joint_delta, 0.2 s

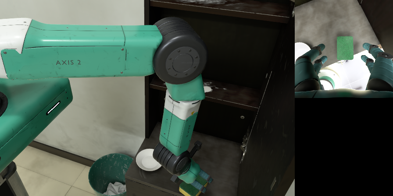R joints -33 87 98 -32 -35 85, 444 338 651, 19 48 -86, 93 -36 0, 96, tips 18 -56 147, 18 56 146, -18 56 146, -18 -56 146. Torso joints 900. Camera 502 -217 1394, -29 74 -61, 93 37 0

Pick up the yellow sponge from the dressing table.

R500501502506494492501t500500499i500500500m500500500r500500500
